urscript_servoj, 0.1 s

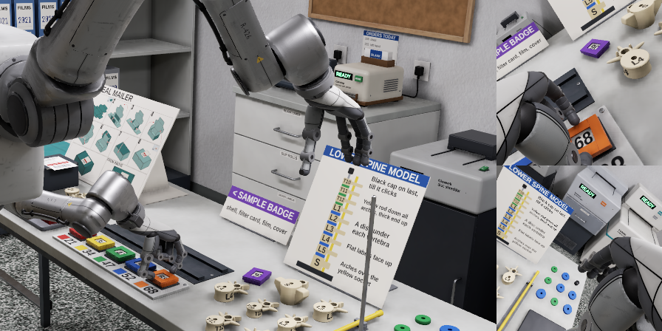R joints 4 139 -22 138 71 -19 68, 487 -427 401, 0 0 -100, 100 0 0, 104, tips 9 -10 133, 25 112 135, 7 113 135, -11 113 131. L joints 23 26 -70 117 -7 -86 82, 465 21 26, 1 -10 -99, -100 0 -1, 24, tips 15 -22 123, 17 -76 124, 7 -49 68, -11 -46 60. Torso joints 812. Base. Camera -470 -1332 782, 62 73 -29, 77 -64 5
servoj([0.0751, 2.4257, -0.3904, 2.4029, 1.2399, -0.3348, 1.1864]) # right
rq_move(0) # right
set_thumb([0.009, -0.010, 0.133]) # right
set_index([0.025, 0.112, 0.135]) # right
set_middle([0.007, 0.113, 0.135]) # right
set_ring([-0.011, 0.113, 0.131]) # right
servoj([0.3936, 0.4562, -1.2294, 2.0383, -0.1159, -1.4923, 1.4374]) # left
rq_move(195) # left
set_thumb([0.015, -0.022, 0.123]) # left
set_index([0.017, -0.076, 0.124]) # left
set_middle([0.007, -0.049, 0.068]) # left
set_ring([-0.011, -0.046, 0.060]) # left
set_torso([0.812])
set_base([0.000, 0.000, 0.0000])

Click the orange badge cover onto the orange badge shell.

servoj([0.0686, 2.4250, -0.3843, 2.4000, 1.2417, -0.3353, 1.1858]) # right
servoj([0.3906, 0.4567, -1.2362, 2.0127, -0.1182, -1.4686, 1.4448]) # left
rq_move(232) # left
set_thumb([0.016, -0.037, 0.119]) # left
set_index([0.019, -0.061, 0.119]) # left
set_ring([-0.011, -0.046, 0.061]) # left
set_base([0.000, 0.000, -0.0001])
